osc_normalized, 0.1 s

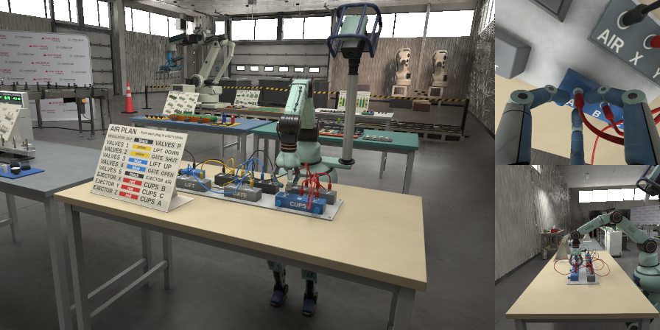R 567 88 76, 0 0 -100, 1 100 0, 25, tips 0 -21 133, 18 10 132, -18 10 132. Base. Camera 1827 477 510, -88 -39 -25, -41 91 3

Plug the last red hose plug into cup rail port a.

[0.000, 0.000, 0.000, 0.000, 0.000, 0.000, 0.67, 0.000, 0.011, 0.001, -0.012, -0.006, 0.000, 0.015, -0.009, -0.001, 0.000, 0.000, 0.000]
